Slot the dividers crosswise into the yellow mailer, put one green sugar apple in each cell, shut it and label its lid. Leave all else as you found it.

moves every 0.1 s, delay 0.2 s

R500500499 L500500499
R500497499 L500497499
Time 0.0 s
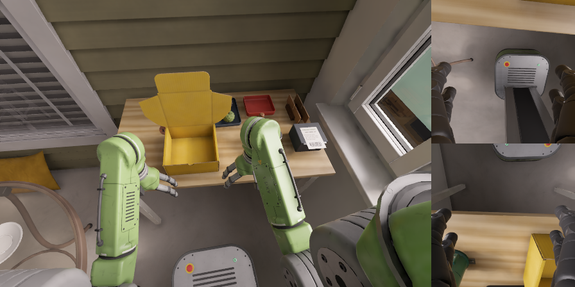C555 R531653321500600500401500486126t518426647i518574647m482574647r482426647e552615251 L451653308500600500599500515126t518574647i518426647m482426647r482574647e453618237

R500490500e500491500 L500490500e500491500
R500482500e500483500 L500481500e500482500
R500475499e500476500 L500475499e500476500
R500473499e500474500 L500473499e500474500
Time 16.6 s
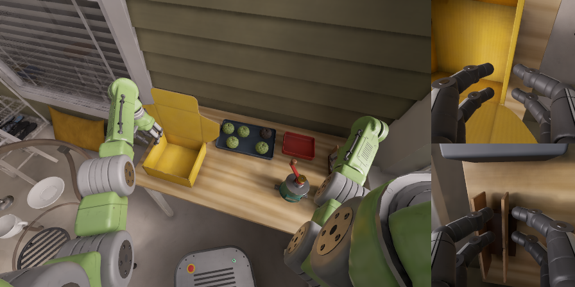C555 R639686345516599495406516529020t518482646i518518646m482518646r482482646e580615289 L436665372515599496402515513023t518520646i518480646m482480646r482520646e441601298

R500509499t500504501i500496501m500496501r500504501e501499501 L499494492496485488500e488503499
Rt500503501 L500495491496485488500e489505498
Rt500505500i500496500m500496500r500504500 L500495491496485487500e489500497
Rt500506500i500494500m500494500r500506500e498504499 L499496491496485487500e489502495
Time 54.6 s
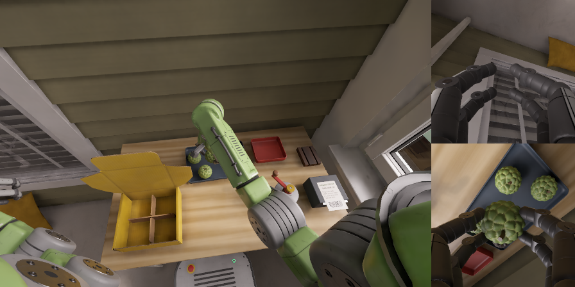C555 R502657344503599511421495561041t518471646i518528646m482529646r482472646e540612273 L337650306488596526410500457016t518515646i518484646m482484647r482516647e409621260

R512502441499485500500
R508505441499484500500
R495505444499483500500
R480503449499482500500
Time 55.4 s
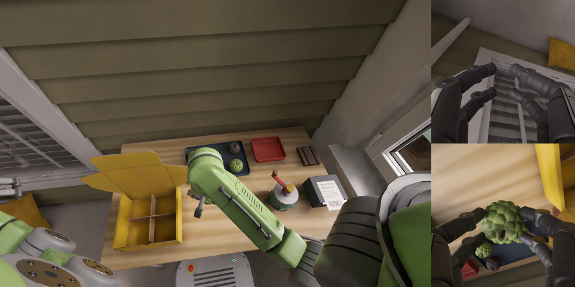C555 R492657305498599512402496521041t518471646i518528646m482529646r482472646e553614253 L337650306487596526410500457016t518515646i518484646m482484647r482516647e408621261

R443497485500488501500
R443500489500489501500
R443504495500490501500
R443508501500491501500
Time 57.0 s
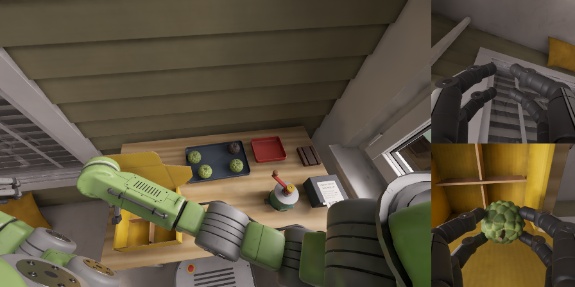C555 R433666306494599510401495489041t518471646i518528646m482529646r482472646e508612271 L337650306487596526410500457016t518515646i518484646m482484647r482516647e409621260

hold
hold
hold
hold
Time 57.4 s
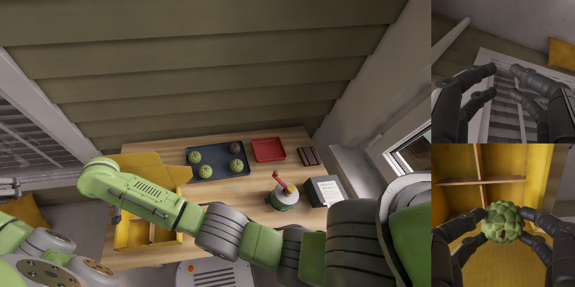C555 R433666306494599510401495488041t518471646i518528646m482529646r482472646e508613271 L337650306487596526410500457016t518515646i518484646m482484647r482516647e410621260

hold
R501498499
hold
hold
hold
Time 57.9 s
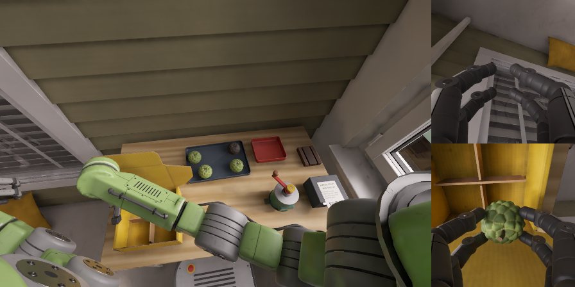C555 R433666305494599510401495488041t518471646i518528646m482529646r482472646e508613271 L337650306487596526410500457016t518515646i518484646m482484647r482516647e409621260

R500514500
R498529500
R498538501
R498536502
R500531502
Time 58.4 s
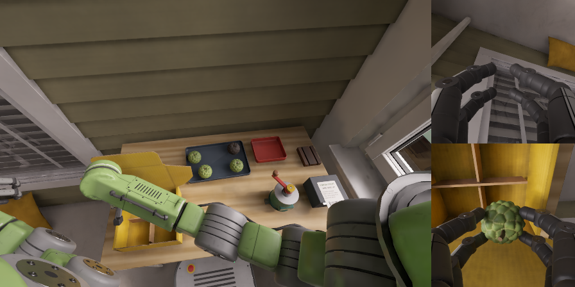C555 R432673306494599510401495489041t518471646i518528646m482529646r482472646e507616272 L337650306487596526410500457016t518515646i518484646m482484647r482516647e409621260

R500526502
R500520502
R500516501t500505499i500492498m500492498r500508498
R501509500t500502500i500497500m500497500r500503500
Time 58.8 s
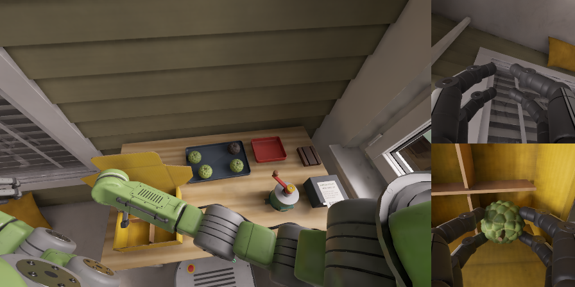C555 R431686307494599510401495489041t518471646i518528646m482529646r482472646e506619272 L337650306487596526410500457016t518515646i518484646m482484647r482516647e410621260

Rt500499500i500501500m500501500r500499500
R501500499t500499500i500501500m500501500r500499500
Rt500498500i500502500m500501500r500498500
Rt500499500r500499500
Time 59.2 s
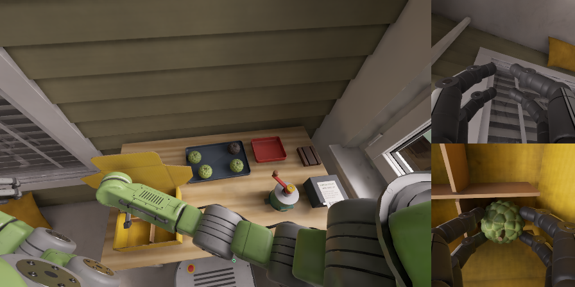C555 R431689307494599510401495488044t519470646i518529646m482530646r482470647e506620272 L337650306487596526410500457016t518515646i518484646m482484647r482516647e409621260

R501499499m500501500
R502492498
R502483497r500498500
R502474497i500502500m500501500
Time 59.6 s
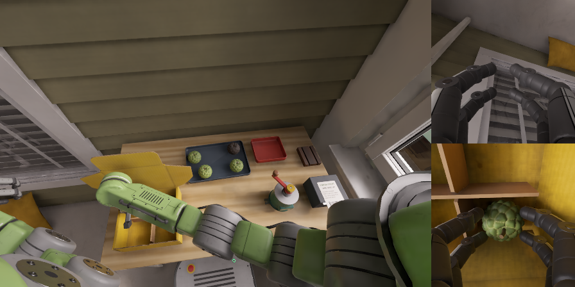C555 R431689307494599510401495488045t519469646i518530646m482531646r482470646e507620272 L337650306487596526410500457016t518515646i518484646m482484647r482516647e409621260

R503469496
R503464496
R507465494t500497500i500503500m500503500r500497500
R522475487499498499500t500491500i500508500m500509500r500491500
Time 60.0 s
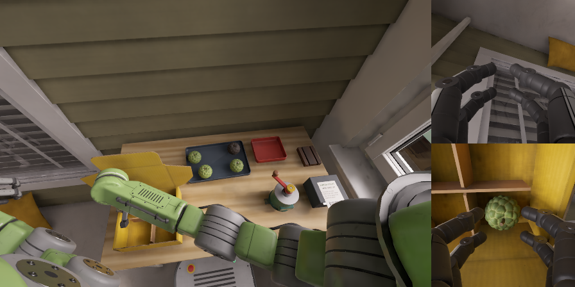C555 R432678306494599510401495488047t519469646i518532646m482531646r482469646e508617271 L337650306487596526410500457016t518515646i518484646m482484647r482516647e409621260

R540489478498495499500t500491500i500509500m500509500r500491500
R552496477498495498500
R556497483498496498500
R557500495497498498500
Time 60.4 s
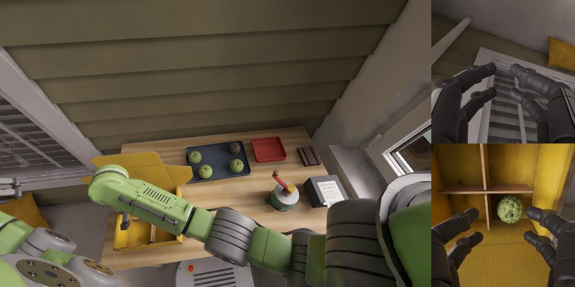C555 R442670300493599509401495484063t519460646i518539646m482539646r482461646e521618266 L337650306488596526410500457016t518515646i518484646m482484647r482516647e410620260

R557502505497499497500
R556503512497500497500
R556503514497501497500
R556504515
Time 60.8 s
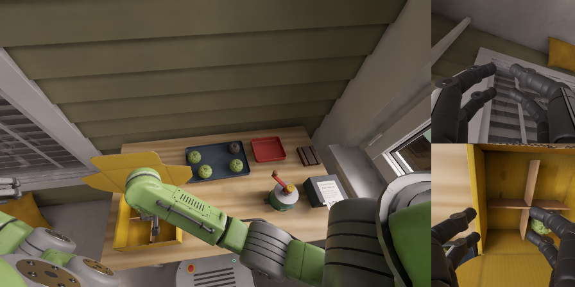C555 R464669299495600506402496482066t519459646i518541646m482541646r482459646e537620262 L337650306487596526410500457016t518515646i518484646m482484647r482516647e409620260

R556505516498501498500
R552511521498501498500
R547517528
R541522534500500498500
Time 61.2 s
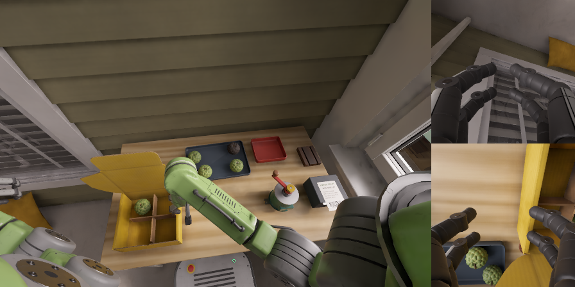C555 R486671305497600502401497483066t519459646i518541646m482541646r482459646e549621257 L337650306488596526410500457016t518515646i518484646m482484647r482516647e409621260

R535525538500500498500
R530523542
R528517546500500499500
R531503546500501499500
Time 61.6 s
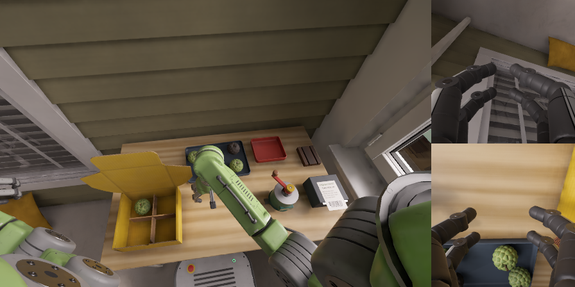C555 R502680320499600500401499483066t519459646i518541646m482541646r482459646e548625259 L337650306487596526410500457016t518515646i518484646m482484647r482516647e409621260

R534490544500502499500
R536483542501503500500
R536482541501503500500
R537482541
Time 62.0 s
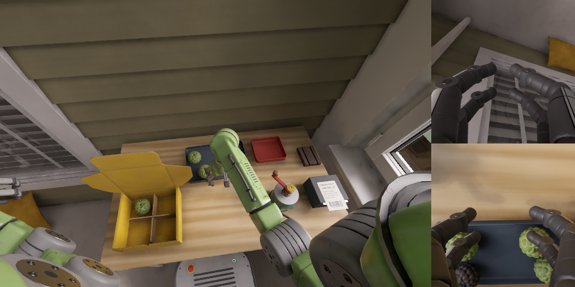C555 R514680338499600499401499485066t519459646i518541646m482541646r482459646e545624269 L337650306487596526410500457016t518515646i518484646m482484647r482516647e409621260

R534482538501502499500
R522488524
R510495509
hold
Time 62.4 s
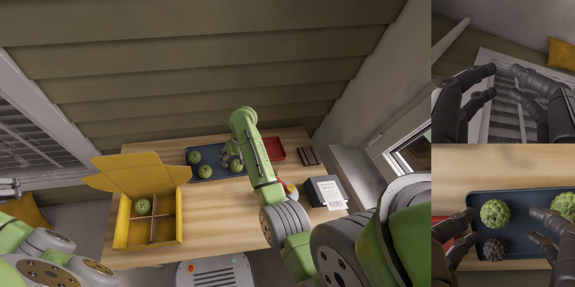C555 R528673354499600500401499488066t519459646i518541646m482541646r482459646e546621280 L337650306487596526410500457016t518515646i518484646m482484647r482516647e409621260

hold
hold
hold
R500500500
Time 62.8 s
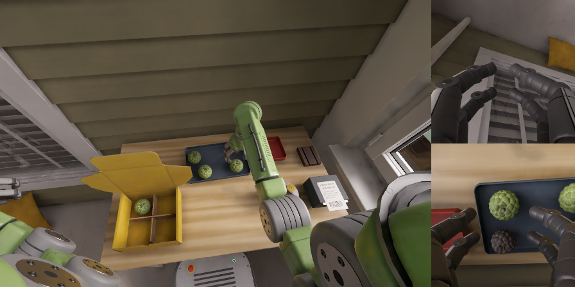C555 R529672355500600500401500488066t519459646i518541646m482541646r482459646e546621280 L337650306487596526410500457016t518515646i518484646m482484647r482516647e409621260

R500501500
hold
hold
R501499499
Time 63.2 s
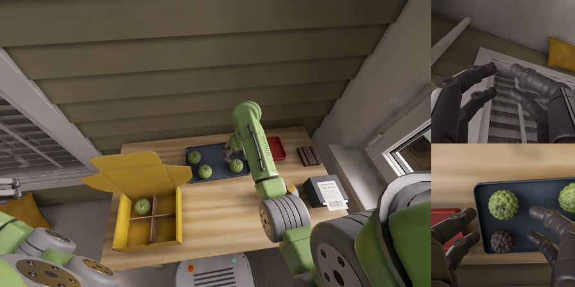C555 R529673355500600500401500488066t519459646i518541646m482541646r482459646e545621280 L337650306487596526410500457016t518515646i518484646m482484647r482516647e409621260

hold
R501507499
R501521499
R500529499
R501528499
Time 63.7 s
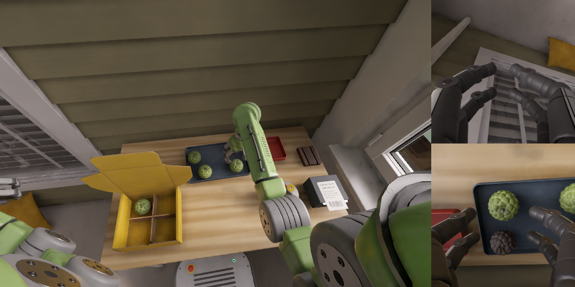C555 R529676355500600500401500488066t519459646i518541646m482541646r482459646e546622280 L337650306487596526410500457016t518515646i518484646m482484647r482516647e409621260

R501525499
R501525499
R501519499
R501509499
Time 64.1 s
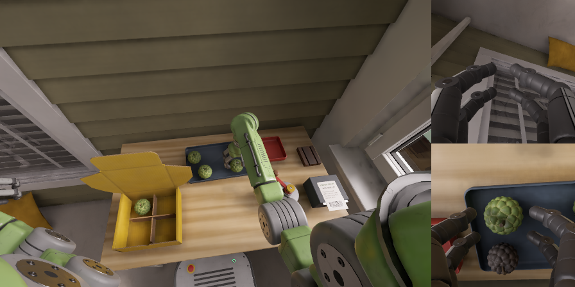C555 R528688354500600500401500488066t519459646i518541646m482541646r482459646e546626279 L337650306487596526410500457016t518515646i518484646m482484647r482516647e409621260

hold
hold
Rt500505500i500495500m500495500r500505500
hold
Rt500505500i500495500m500495500r500505500
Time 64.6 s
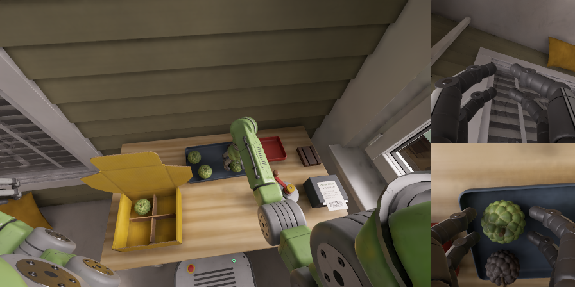C555 R528690354500600500401500488064t519460646i518540646m482540646r482460646e546627279 L337650306487596526410500457016t518515646i518484646m482484647r482516647e409621260

Rt500505500i500495500m500495500r500505500
Rt500505500i500495500m500495500r500505500
Rt500505500i500495500m500495500r500505500
Rt500505500i500495500m500495500r500505500
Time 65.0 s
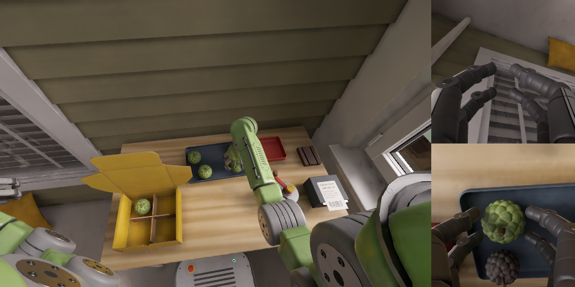C555 R528690354500600500401500488051t519467646i518534646m482533646r482467646e546627279 L337650306487596526410500457016t518515646i518484646m482484647r482516647e409621260

Rt500505500i500495500m500495500r500505500
Rt500505500i500495500m500495500r500505500
Rt500499500i500495500m500501500r500501500
Rt500503499i500496499m500495499r500504499
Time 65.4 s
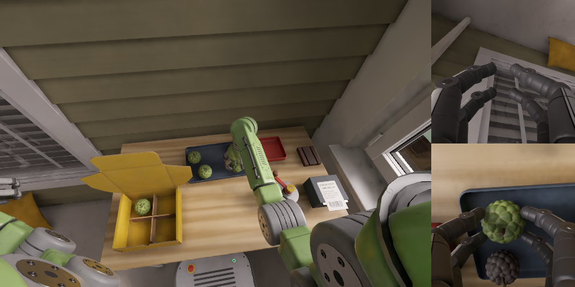C555 R528690354500600500401500488042t519471647i518529647m482530647r482471647e546627279 L337650306487596526410500457016t518515646i518484646m482484647r482516647e409621260

Rt500507498i500491497m500489497r500509497
Rt500510498i500489497m500487497r500512497
hold
R501495500t500508498
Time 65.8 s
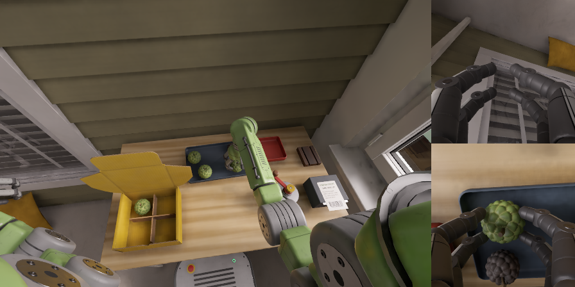C555 R528690354500600500401500488038t519473646i518527646m482528646r482472646e546627279 L337650306487596526410500457016t518515646i518484646m482484647r482516647e409621260

R501488500
R501477499
R501466499
R490467495500499500500
R471478486500496500500
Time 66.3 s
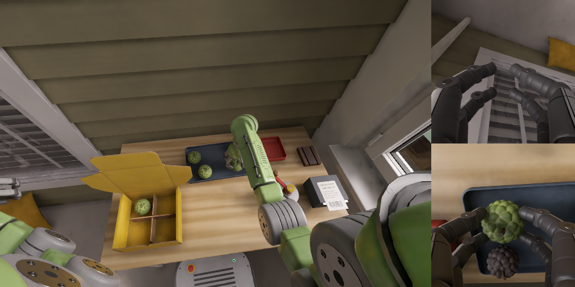C555 R529684354500600500401500488038t519473646i518527646m482528646r482473646e546625279 L337650306487596526410500457016t518515646i518484646m482484647r482516647e409621260

R457489477500494500500
R454492472501494500500
R461494464501495500500
R473496455501497500500
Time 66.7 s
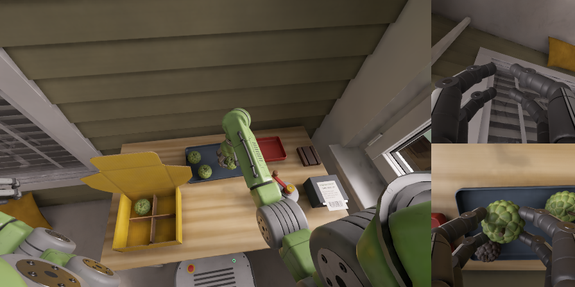C555 R516676348500600501402500483038t519473646i518527646m482528646r482473646e543622275 L337650306487596526410500457016t518515646i518484646m482484647r482516647e409621260

R485499448502499500500
R492500445
R492499444501500500500
R488495446501501500500
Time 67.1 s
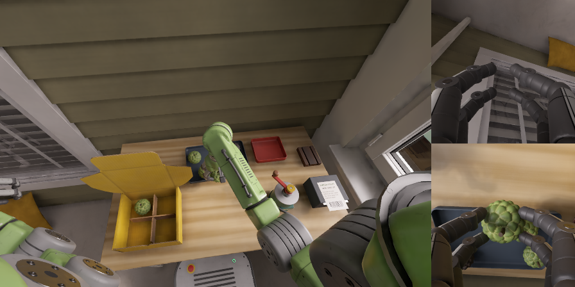C555 R505674327501600505402502479038t519473646i518527646m482528646r482473646e547622261 L337650306487596526410500457016t518515646i518484646m482484647r482516647e409621260

R480489452502502500500
R470481462502502500500
R463475472502503500500
R459471480501503500500
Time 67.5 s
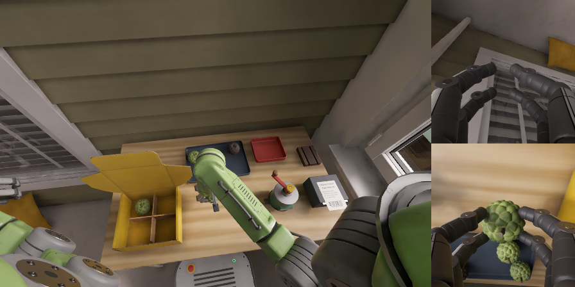C555 R498671310502600508402503481038t519473646i518527646m482528646r482473646e553619253 L337650306487596526410500457016t518515646i518484646m482484647r482516647e409621261

R455472486501503500500
R451477492501503500500
R448489497501503500500
R448502503501502500500
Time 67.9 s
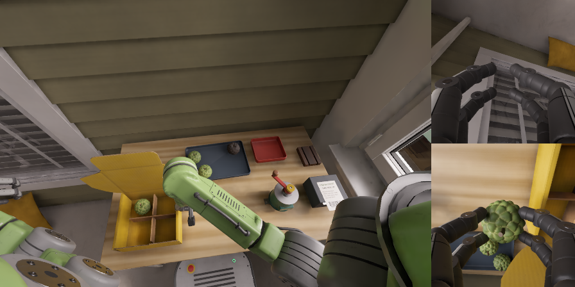C555 R481661303503599510401505485038t519473646i518527646m482528646r482473646e542613259 L337650306487596526410500457016t518515646i518484646m482484647r482516647e409621260

R449512507
R450517510500501501500
R461514508
R480507504
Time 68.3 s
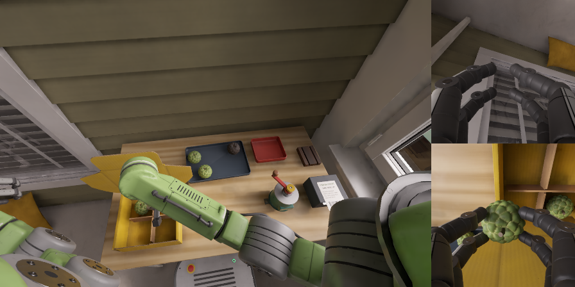C555 R460662304505599511401506488038t519473646i518527646m482528646r482473646e524611267 L337650306487596526410500457016t518515646i518484646m482484647r482516647e409621260

R496502501501500502500
hold
hold
R502515501500500500500
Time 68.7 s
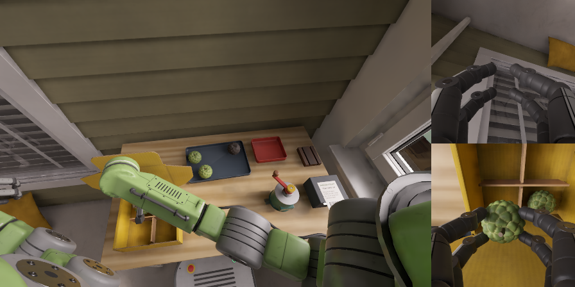C555 R452665306504599511401505489038t519473646i518527646m482528646r482473646e520611268 L337650306487596526410500457016t518515646i518484646m482484647r482516647e410621260

R502530503500500499500
R503538504
R503535504501500500500
R504531503
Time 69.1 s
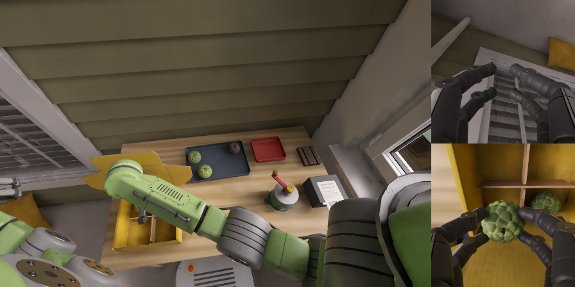C555 R452673307505599511401506489038t519473646i518527646m482528646r482473646e520615269 L337650306487596526410500457016t518515646i518484646m482484647r482516647e409621260

R504525502
R502520502500500501500
R501517501500500502500t499505498i500492498m500492498r500508498
R500509500t500502500i500497500m500497500r500503500
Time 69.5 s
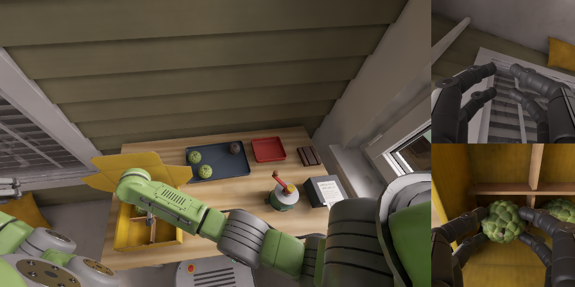C555 R453686309505599511401506489038t519473646i518527646m482528646r482473646e520620269 L337650306487596526410500457016t518515646i518484646m482484647r482516647e409621260

Rt500499500i500501500m500501500r500499500
R502504500i500502500r500499500
Rt500499500i500502500m500502500
Ri500502500
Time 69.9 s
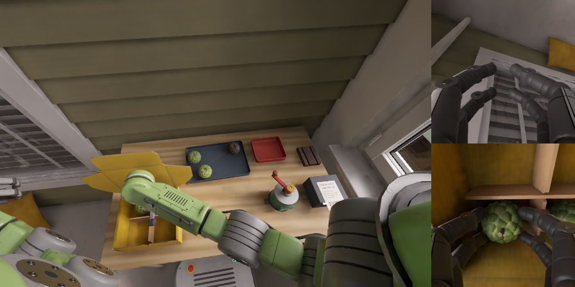C555 R452688309502599511401504489040t519471647i518527646m482529646r482471647e520621269 L337650306487596526410500457016t518515646i518484646m482484647r482516647e409621260

R503502499t500499500i500503501m500501500
R503496498i500504501m500499500
R502487497
R501475496
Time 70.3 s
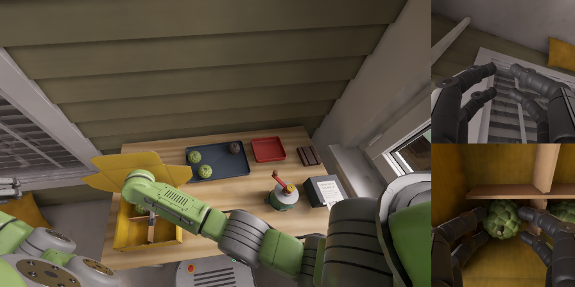C555 R453688309503599511401504489041t519471646i518529646m482530646r482471646e521620269 L337650306487596526410500457016t518515646i518484646m482484647r482516647e409621260

R500468495t500499500m500501500r500499500
R500464495m500501500
R503465494t500497500i500502500m500503500r500497500
R522476490500499499500t500492500i500508500m500508500r500491500
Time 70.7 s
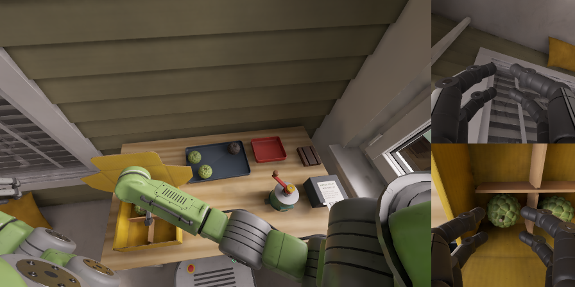C555 R452674307503599512401504489045t519470646i518531647m482530646r482470646e521616268 L337650306487596526410500457016t518515646i518484646m482484647r482516647e409621260

R543488487499497499500t500490500i500510500m500510500r500489500
R555495485499497500500m500508500
R558496486499497500500
R558500492499497499500
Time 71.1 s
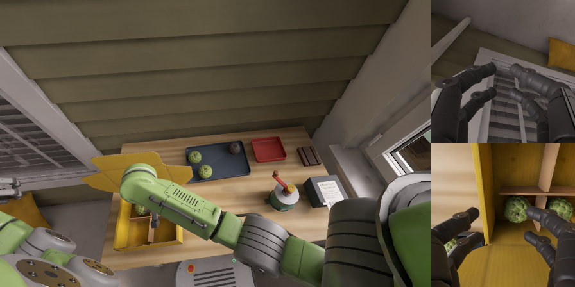C555 R466669303502599511401504486063t519460646i518539647m482539646r482461646e534615263 L337650306488596526410500457016t518515646i518484646m482484647r482516647e410620260

R556504501500497499500
R552511515
R546515526500499499500
R540518535
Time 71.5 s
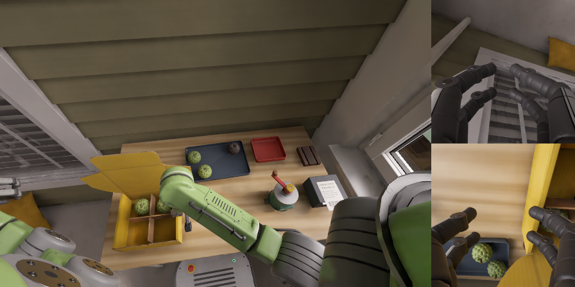C555 R488671304502599511402504482065t519459646i518540647m482540646r482459646e551616255 L337650306488596526410500457016t518515646i518484646m482484647r482516647e409620261

R535519541
R526517547500499500500
R516514551500498500500
R501506553499498500500
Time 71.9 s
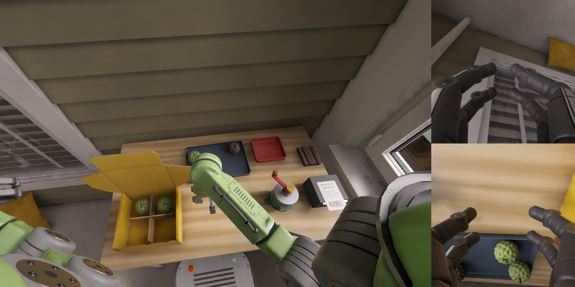C555 R502678320502600510402504481065t519459646i518541647m482540646r482459646e551620255 L337650306487596526410500457016t518515646i518484646m482484647r482516647e409621260

R487500553498497500500
R476494551497496501500
R471491548497497501500
R468488546497500501500
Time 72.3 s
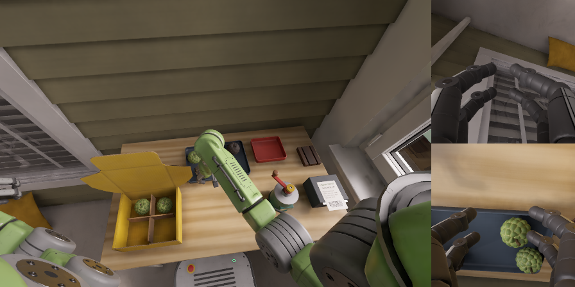C555 R498680341501600506403503477065t519459646i518541647m482540646r482459646e539620273 L337650306487596526410500457016t518515646i518484646m482484647r482516647e409621260

R467487545498503501500
R466486544498508501500
R468486541498512501500
R479489527499509501500
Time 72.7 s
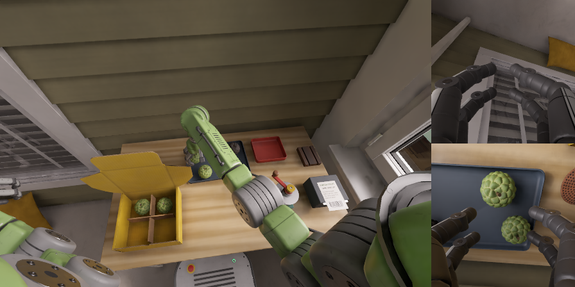C555 R483675361501600500402501483065t519459646i518541647m482540646r482459646e526612294 L337650306487596526410500457016t518515646i518484646m482484647r482516647e409621260

hold
R500498500501501501500
R501498498
R501501498
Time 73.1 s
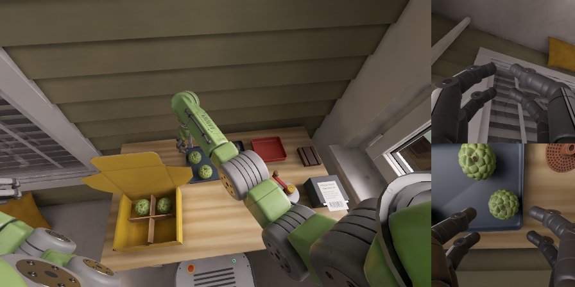C555 R480673366500600499401500488065t519459646i518541647m482540646r482459646e522606301 L337650305487596526410500457016t518515646i518484646m482484647r482516647e410621259

R500514498
R500526498
R500530498e499507501
R501526499
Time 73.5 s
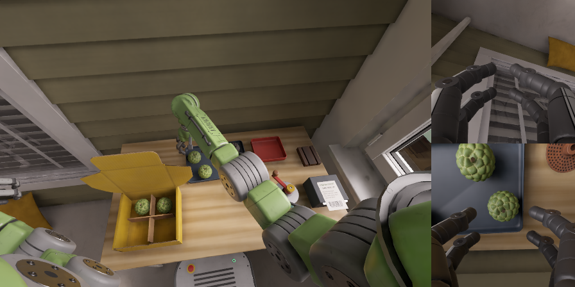C555 R480678366500600499401500489065t519459646i518541647m482540646r482459646e521609301 L337650306487596526410500457016t518515646i518484646m482484647r482516647e409621260

R501524499
R502523498
R501514499
hold
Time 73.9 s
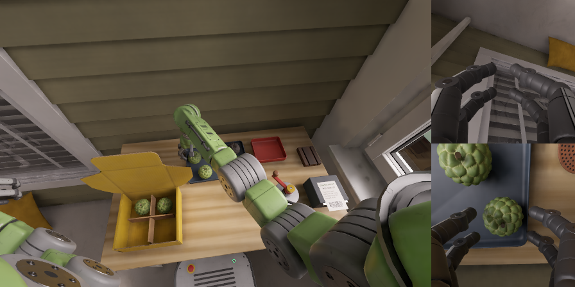C555 R480689366500600499401500489065t519459646i518541647m482540646r482459646e521611302 L337650306487596526410500457016t518515646i518484646m482484647r482516647e409621260

R501499499
Rt500503500i500497500m500497500r500503500
Rt500505500i500495500m500495500r500505500
Rt500505500i500495500m500495500r500505500
